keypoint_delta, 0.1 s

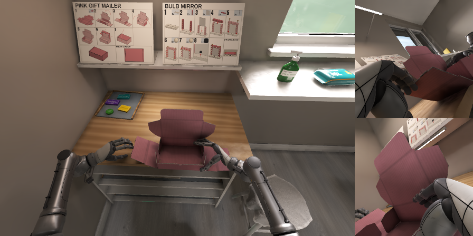R 103 663 413, -95 32 0, -11 -33 94, 104, tips 8 -20 127, 24 108 136, 6 113 135, -8 111 130. L -254 685 444, 72 57 40, -49 82 -28, 59, tips 12 -13 134, 25 -88 136, 7 -89 135, -11 -89 132. Base. Head 2 45. Camera 1492, 0 70 71, 100 0 0

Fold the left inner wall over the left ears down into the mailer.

R500504501499496497499500498t500501501i501504498m500500500r497498501 L501499500496506498501500501t500500500i500500500m500500500r500500500 B500500500
